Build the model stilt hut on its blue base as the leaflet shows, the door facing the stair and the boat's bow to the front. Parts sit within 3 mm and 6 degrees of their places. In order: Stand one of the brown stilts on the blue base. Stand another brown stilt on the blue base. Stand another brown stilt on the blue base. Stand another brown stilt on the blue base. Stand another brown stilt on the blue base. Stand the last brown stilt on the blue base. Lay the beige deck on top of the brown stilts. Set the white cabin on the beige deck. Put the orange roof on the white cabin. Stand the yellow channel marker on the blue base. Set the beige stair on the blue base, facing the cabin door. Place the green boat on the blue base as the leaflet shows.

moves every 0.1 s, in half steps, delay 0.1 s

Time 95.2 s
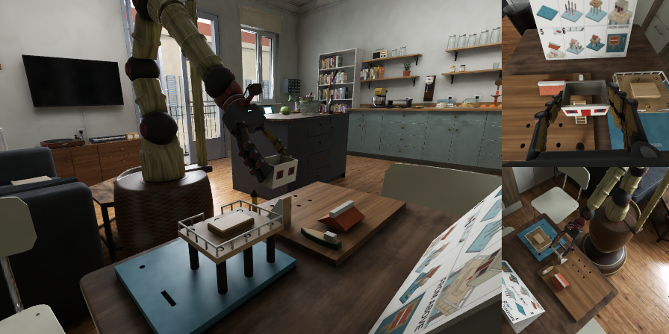C514 R513532387549570448427500431081e422416480

R436496416492502492500
R432496410492502494500
R432496405492502494500
R435498409492502494500
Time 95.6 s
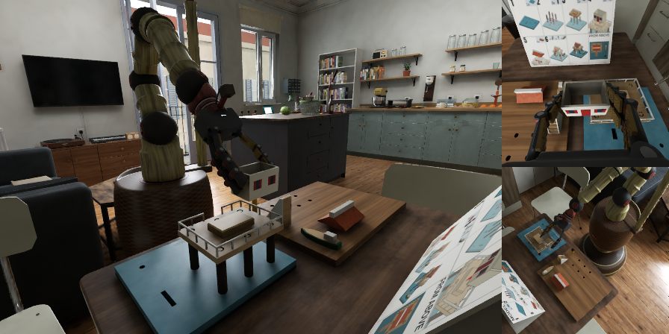C514 R500532369552565445427500431081e416432483

R443500425493502495500
R457504444494502498500e506526476
R476512470496502498500
R492520488
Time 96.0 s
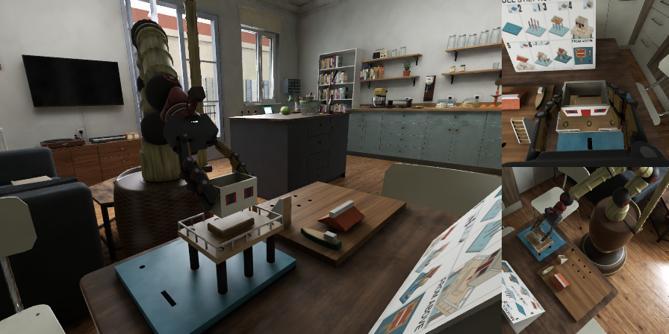C514 R489533355554561442427500432081e416442481

R498516499
R499502502
hold
hold
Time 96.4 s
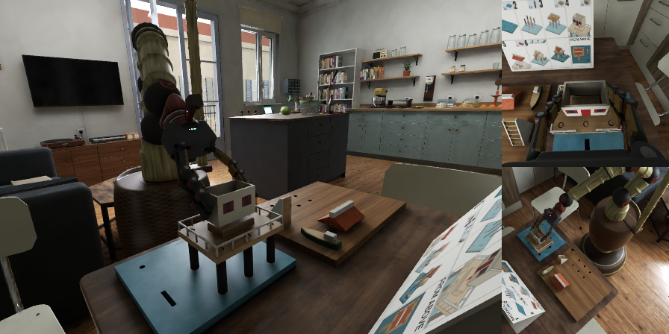C514 R489536354554561442427500432081e417444480

hold
hold
hold
R499496502
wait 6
R501500498e505498489
R503504497e506498487
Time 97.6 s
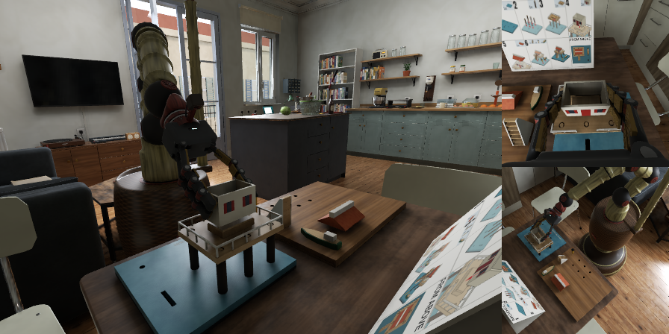C514 R489536354554561442427500432081e417444479

R503506497e506498487
R500508500e504500491
R499506502e503502493
R497508503e503502493
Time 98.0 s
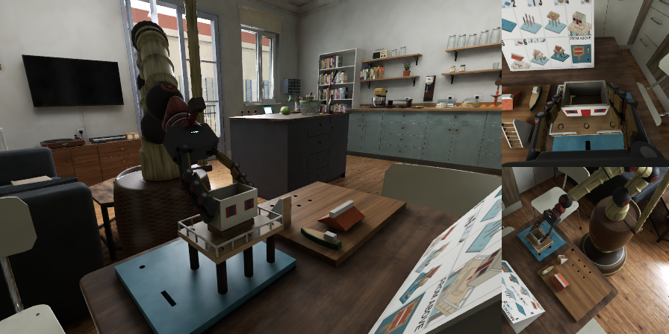C514 R490537354554561442427500432081e418443478

R497508501e505500489
R497508501
R499508502
R499508502
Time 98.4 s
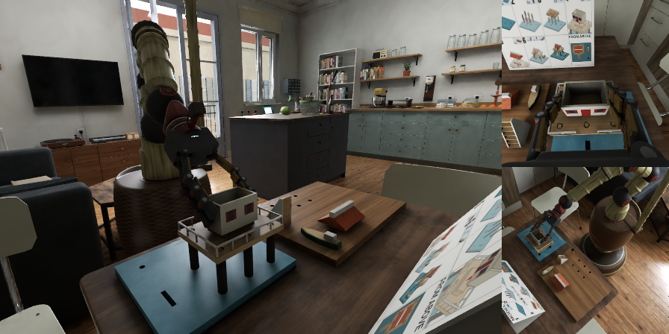C514 R490539354554561442427500432081e418444476

R500506500
R497508501
hold
hold
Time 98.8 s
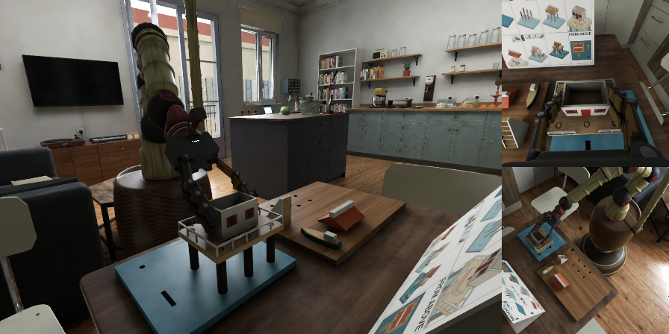C514 R490542354554561442427500432081e418446476

hold
R497500501500500500515
R497498501
hold
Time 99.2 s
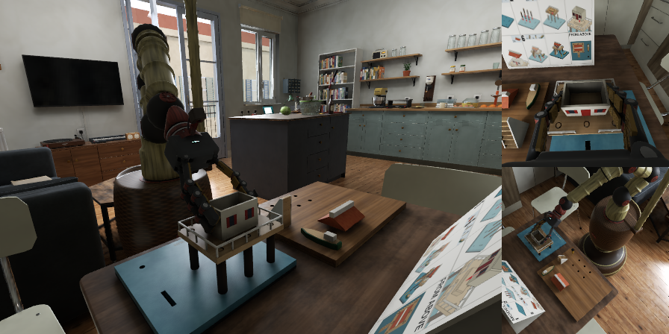C514 R490542354554561442427500432081e418446477

hold
hold
hold
hold
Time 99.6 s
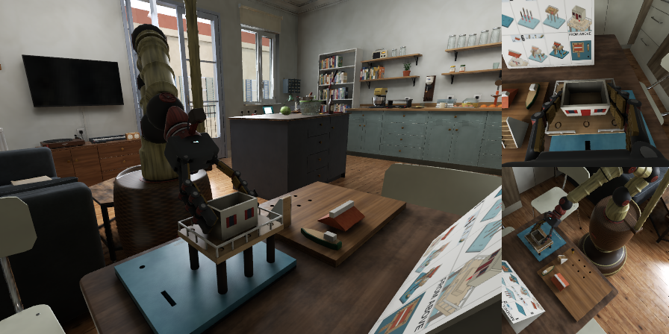C514 R490542354554561442427500432091e418446477

hold
R496486505
R492472509
R485452515
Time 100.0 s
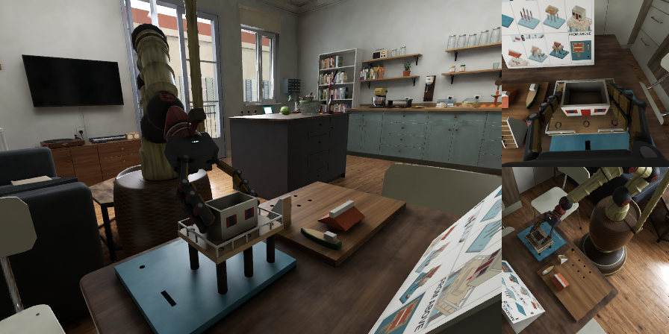C514 R490541354554561442427500432096e418445477

R484442521
R502442525
R528452532500500500520
R559466545
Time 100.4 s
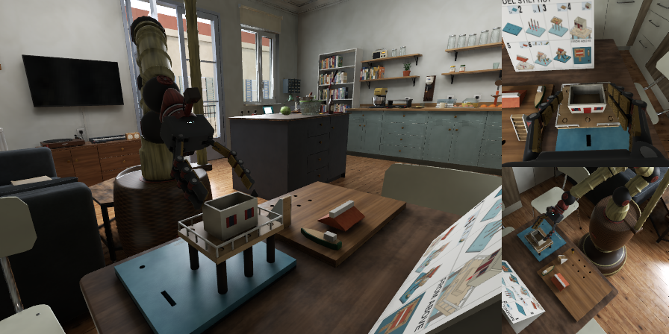C514 R488531358554560441427500432096e416438482

R578478556
R587488562
R588494564499498497500
R588498564
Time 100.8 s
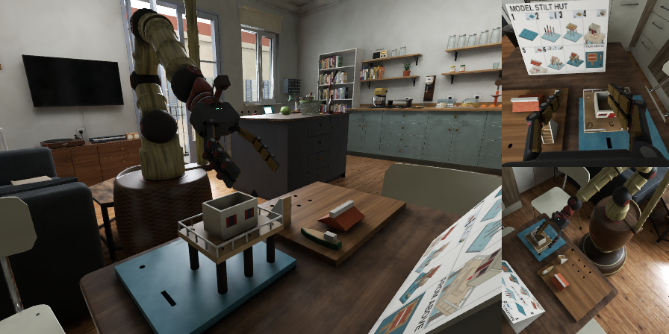C514 R503527368553561441426499432097e416432484

R588496564499498497500
R589496562499498497500
R589496562e521512492
R588500564499498497500e524516489
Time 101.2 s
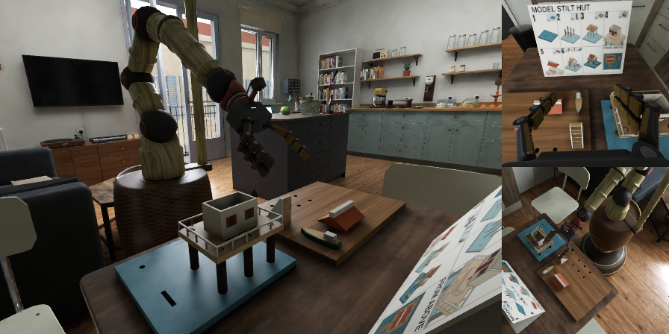C514 R522527381554559441426500432116e419431483

R586506563499498497500
R580522557
R570548550499500497500
R553566538
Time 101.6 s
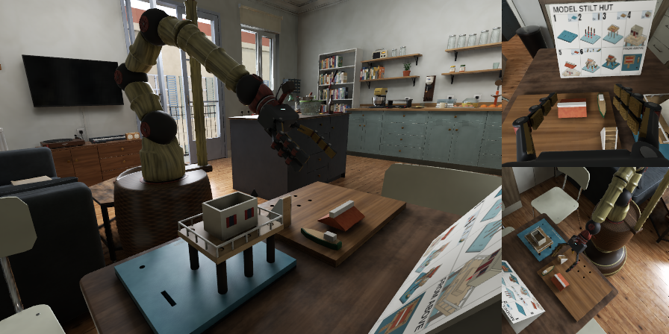C514 R540529394555558440426500432116e425435481

R535572526499498497500
R519566511e532546488
R509556500e533530484
R505542493e529518482
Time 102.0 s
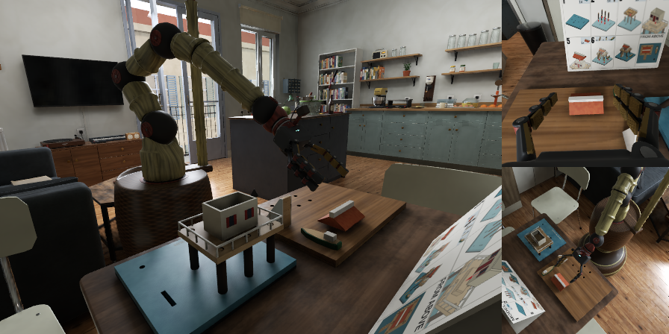C514 R549543400555558440426499432116e432445478

R503532493e523516486
R502512496
hold
hold
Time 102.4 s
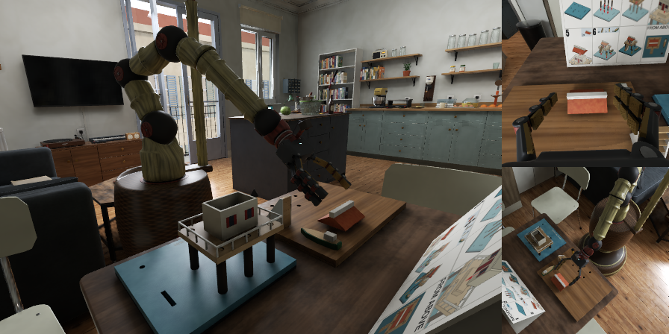C514 R551551398556558440427500432116e437448476

hold
hold
hold
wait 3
R499506497
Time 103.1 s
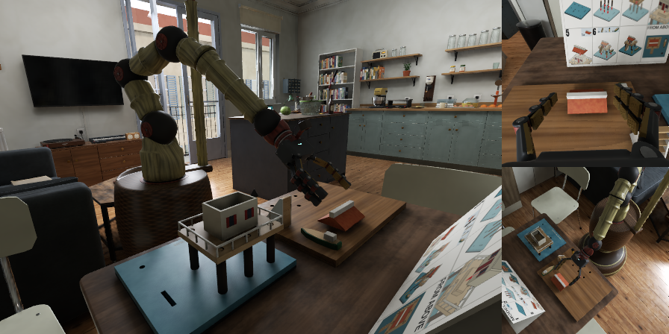C514 R551551398556557440427500432116e437448476

R501516492e517510490
R506526487e527514483
R509530484e530516480
R508534486e533518479
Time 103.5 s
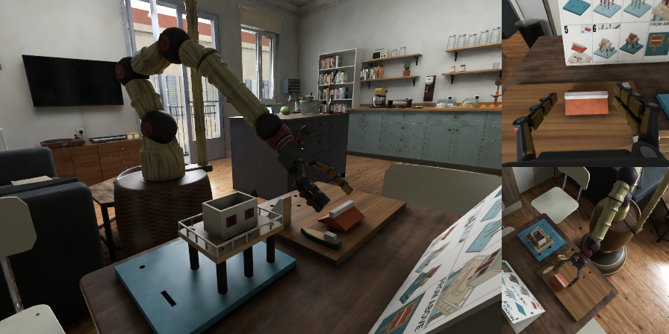C514 R552555396556558440427500432116e439450475

R509528489e530516480
R507520490e526512485
R503516493499500497477e520510489
R502506496
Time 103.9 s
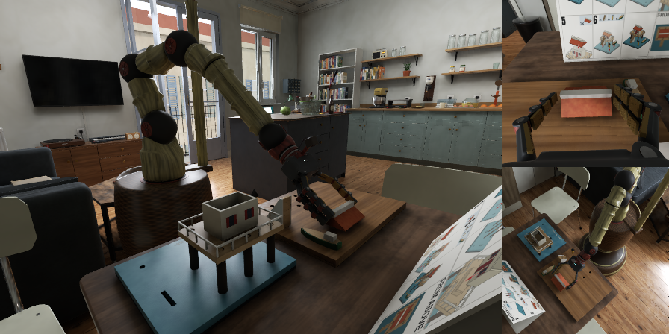C514 R554562394556558440427500432116e445452471

R498502499
R497498501500500500500
hold
hold
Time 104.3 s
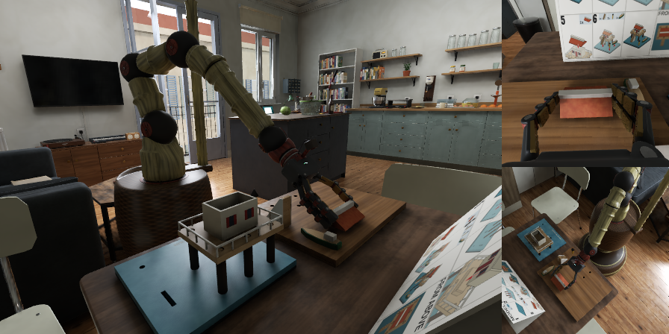C514 R554563393556557440427500432100e446453471

hold
hold
R497498501500500500493
R498498499500500500504
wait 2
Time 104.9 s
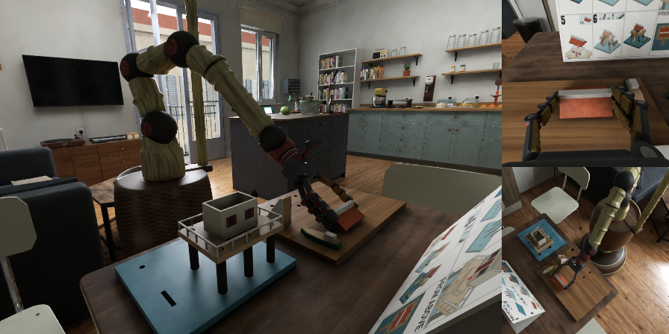C514 R554563393556557440427500432099e446453471

R497486501
R497472501
R496448498
R491432496
R486414492
